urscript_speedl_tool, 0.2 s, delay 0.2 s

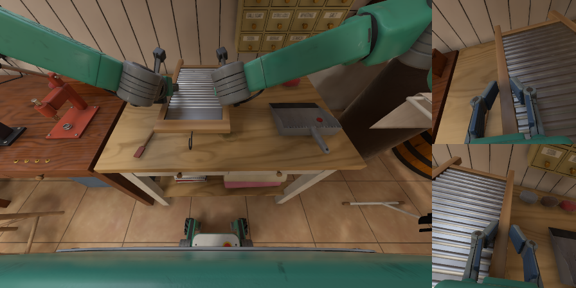R 32 307 461, 0 57 82, 100 0 0, 23. L -166 308 460, 0 57 82, 100 1 0, 23. Base. Head 0 55. Camera 497, 0 82 57, 100 0 0

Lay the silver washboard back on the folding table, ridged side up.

speedl(in_tool([-0.033, -0.013, 0.211, 0.03, -0.02, -0.04]), a=5) # right
rq_move(255) # right
speedl(in_tool([-0.033, -0.013, 0.214, 0.04, -0.02, -0.03]), a=5) # left
rq_move(255) # left
set_base([0.000, 0.000, 0.00])
set_head([0.00, 0.00])
